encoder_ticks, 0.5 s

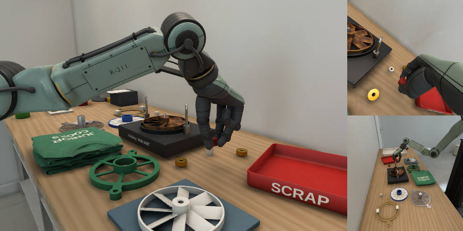R joints 47 25 86 21 -81 -34, 572 -396 69, 0 1 -100, 98 -18 0, 10, tips 20 38 149, 31 73 150, 8 63 146, -13 52 67. Torso joints 646. Base. Camera 81 -676 269, 75 62 -24, 63 -77 -2
2583,2337,3028,2292,1123,1662,10,20,38,149,31,73,150,8,63,146,-13,52,67,646,0,0,2048

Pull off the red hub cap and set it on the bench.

2580,2315,2965,2297,1207,1631,0,22,46,147,30,64,147,8,63,146,-13,51,67,646,0,0,2048
